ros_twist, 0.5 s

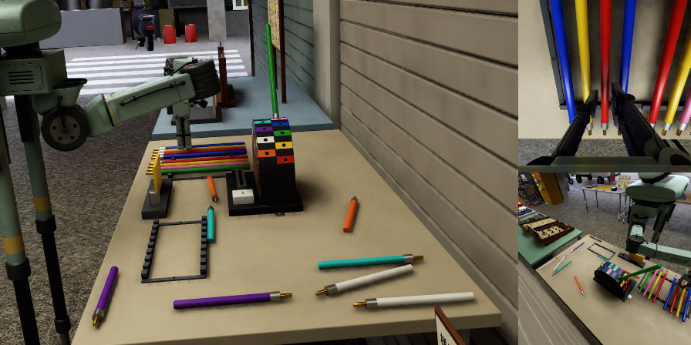R 490 462 854, 0 0 -100, -1 -100 0, 22. Base. Camera 587 -1487 1351, 7 95 -30, 100 -9 -4

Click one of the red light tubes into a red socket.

twist: {linear: {x: -0.001, y: 0.000, z: -0.050}, angular: {x: 0.01, y: 0.01, z: 0.00}}
gripper: {position: 0.022}
cmd_vel: {linear: {x: 0.000, y: 0.000}, angular: {z: 0.000}}
